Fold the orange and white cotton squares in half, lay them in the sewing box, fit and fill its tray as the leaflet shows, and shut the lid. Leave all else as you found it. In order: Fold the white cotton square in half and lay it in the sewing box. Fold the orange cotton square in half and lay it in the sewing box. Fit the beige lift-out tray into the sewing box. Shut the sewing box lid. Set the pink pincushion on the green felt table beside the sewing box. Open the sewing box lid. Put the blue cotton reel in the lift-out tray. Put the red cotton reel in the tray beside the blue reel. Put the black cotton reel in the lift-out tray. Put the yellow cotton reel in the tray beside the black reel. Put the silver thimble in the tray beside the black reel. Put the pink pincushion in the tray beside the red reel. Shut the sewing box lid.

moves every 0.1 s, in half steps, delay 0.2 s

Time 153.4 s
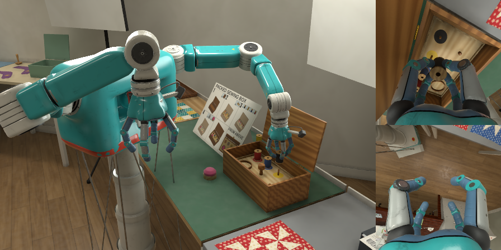C523 R476587423500600500491500400065t500460623i539500623m500539623r460500623e409562423 L584664547509600502500502400026t500519623i519500623m500480623r479500622e560582611

L520532484498528499500
L506538494499510497500
L499526502
L499506502
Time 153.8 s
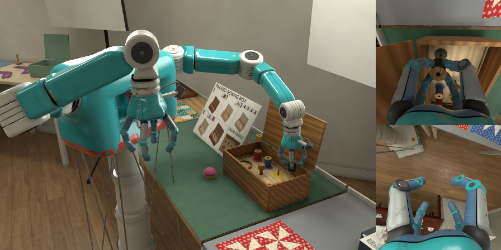C523 R476587423500600500491500400065t500460623i539500623m500539623r460500623e409562423 L592671541508600498465501406026t500519623i519500623m500480623r479500622e560589603

L499498502
hold
hold
L496502502
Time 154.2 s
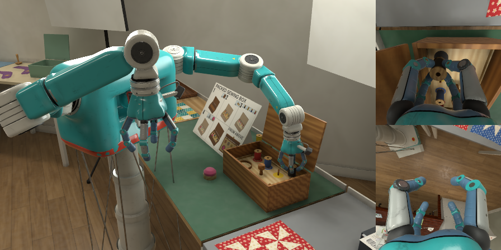C523 R476587423500600500491500400065t500460623i539500623m500539623r460500623e409562423 L593674541509600498464501407026t500519623i519500623m500480623r479500622e559591602

L496506502
L497508501
L497508501
L497508501
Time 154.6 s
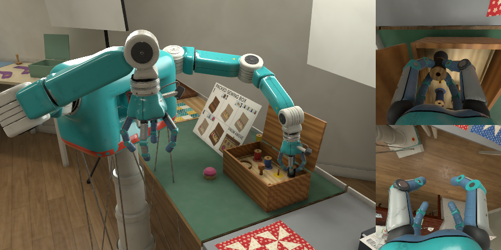C523 R476587423500600500491500400065t500460623i539500623m500539623r460500623e409562423 L592676541509600498464501407026t500519623i519500623m500480623r479500622e559592602

L497508501
L497508501m499519492r519500490
L497508501
L499508502
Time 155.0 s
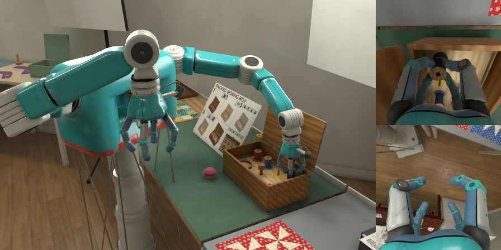C523 R476587423500600500491500400065t500460623i539500623m500539623r460500623e409562423 L592678541509600498464501407026t500519623i519500623m500480623r479500622e559593601

L499508502
L499508502
L499508502
L499508502
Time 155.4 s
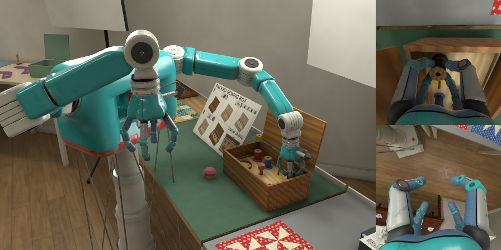C523 R476587423500600500491500400065t500460623i539500623m500539623r460500623e409562423 L592680541509600498464501407026t500519623i519500623m500480623r479500622e559595601

L499508502
L498508499
L498504499
L499500502
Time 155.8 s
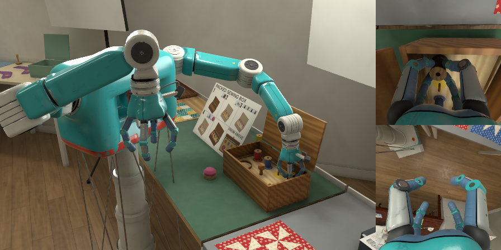C523 R476587423500600500491500400065t500460623i539500623m500539623r460500623e409562423 L592683541509600498464501407026t500519623i519500623m500480623r479500622e558596600

L499500502
hold
Lt500487494m499518492r518500492
Lt500494497i491500496m500509496r509500496
Lt500501500i500500501m500500501r500500501
Lt500502500i502500500m500498500r499500500
Lt500503500i503500500m500497500r497500500
Lt500503500i503500499m500497499r496500499
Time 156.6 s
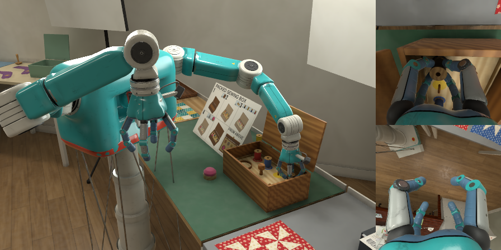C523 R476587423500600500491500400065t500460623i539500623m500539623r460500623e409562423 L592684541509600498464501407027t500520623i519500623m500479623r478500623e558597599

Lt500508500i509500500m500492500r492500500
Li508500500m500493500
Lm500495500r496500501
hold
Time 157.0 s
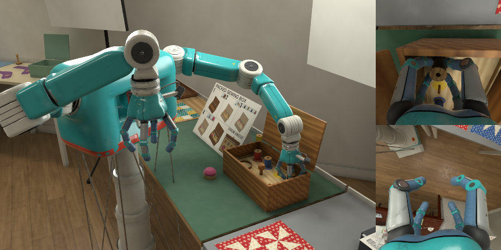C523 R476587423500600500491500400065t500460623i539500623m500539623r460500623e409562423 L592684541509600498464501407033t500523623i522500623m500476623r475500622e558597600

hold
hold
hold
L499482502
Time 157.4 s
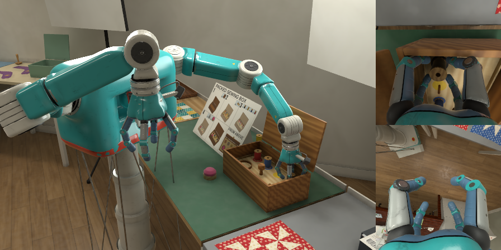C523 R476587423500600500491500400065t500460623i539500623m500539623r460500623e409562423 L592684541509600498464501407046t500529623i529500623m500471623r470500623e558597600

L499458502
L496432507502486501500
L492416516503466502500e509440520
L487406527505450503500e506438530
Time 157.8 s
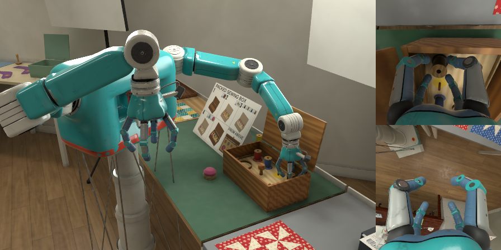C523 R476587423500600500491500400065t500460623i539500623m500539623r460500623e409562423 L592680541509600498464501407046t500530623i530500623m500470623r470500623e559595601

L483404541506440506500e504438541
L482404550505436508500
L484404554505434508500
L486406558505436508500
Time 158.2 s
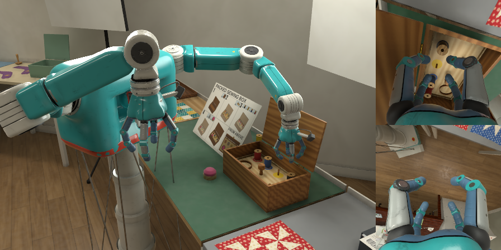C523 R476587423500600500491500400065t500460623i539500623m500539623r460500623e409562423 L590661546507600504498504400046t500530623i530500623m500470623r470500623e560582607

L488408563503434507500
L490412567502434508500
L495414571502436508500
L503420576502436508500
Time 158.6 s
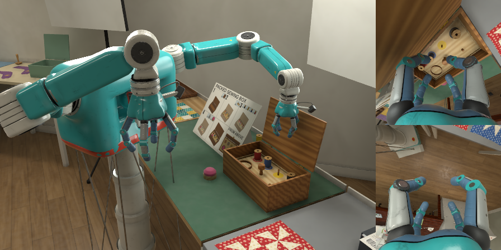C523 R476587423500600500491500400065t500460623i539500623m500539623r460500623e409562423 L587641559499600508545507411046t500530623i530500623m500470623r470500623e559570620

L512428581499436509500
L522440588497442508500
L533454593498454506500
L542474597500470504500
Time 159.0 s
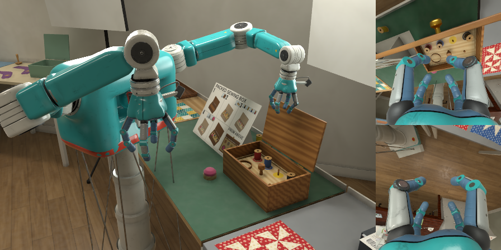C523 R476587423500600500491500400065t500460623i539500623m500539623r460500623e409562423 L587626573491599506578511438046t500530623i530500623m500470623r470500623e554563634

L547494597
L545514596e487502527
L536532595
L522546591501500498500
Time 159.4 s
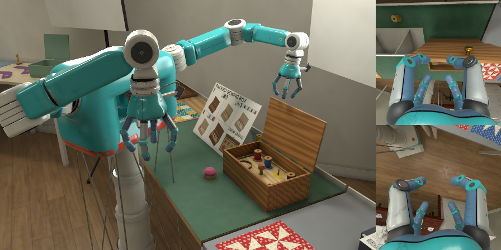C523 R476587424500600500491500400065t500460623i539500623m500539623r460500623e409562423 L596618596486599501592514464046t500530623i530500623m500470623r470500623e549562644

L507560588
L492568578
L481574573
L473576571
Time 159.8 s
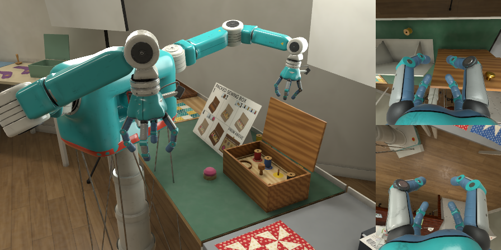C523 R476587424500600500491500400065t500460623i539500623m500539623r460500623e409562423 L601628616486599502592514464046t500530623i530500623m500470623r470500623e546564650

L471578567
L472580565
L473580564
L474580566
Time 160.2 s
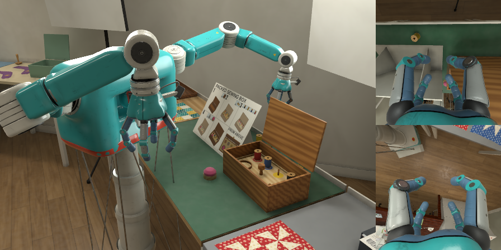C523 R476587424500600500491500400065t500460623i539500623m500539623r460500623e409562423 L596646631486599502592514464046t500530623i530500623m500470623r470500623e542567658

L476580566
L479580565
L480582563
L484572554
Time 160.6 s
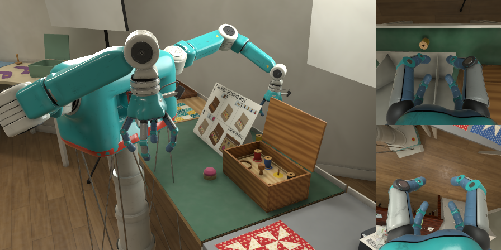C523 R476587424500600500491500400065t500460623i539500623m500539623r460500623e409562423 L591664645486599502592514464046t500530623i530500623m500470623r470500623e540571661

L488556540e510528492
L492532523
L497510508
hold
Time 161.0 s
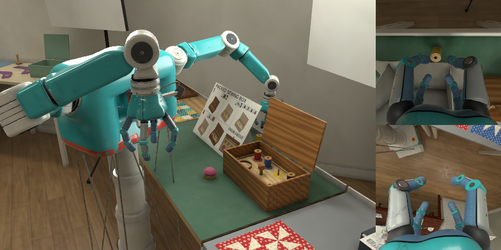C523 R476587424500600500491500400065t500460623i539500623m500539623r460500623e409562423 L587680657485599502592514464046t500530623i530500623m500470623r470500623e542578660

hold
hold
hold
hold
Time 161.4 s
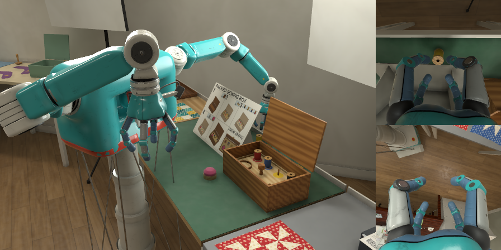C523 R476587424500600500491500400065t500460623i539500623m500539623r460500623e409562423 L587682658486599502592514464046t500530623i530500623m500470623r470500623e542578660

L500496500
hold
hold
L497500501
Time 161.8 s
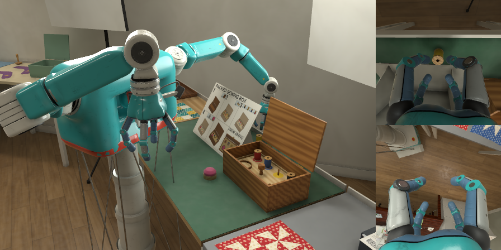C523 R476587424500600500491500400065t500460623i539500623m500539623r460500623e409562423 L587681658486599502592514464046t500530623i530500623m500470623r470500623e542578660

L493518500
L487538499
L486548500
L487550499
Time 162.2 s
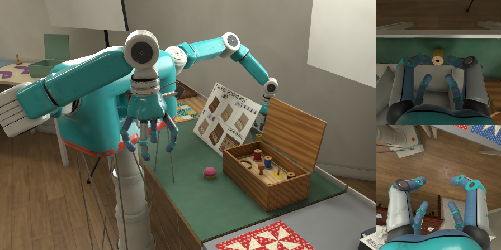C523 R476587424500600500491500400065t500460623i539500623m500539623r460500623e409562423 L587683658486599502592514464046t500530623i530500623m500470623r470500623e542579660

L490546501
L492540502
L496524500
hold
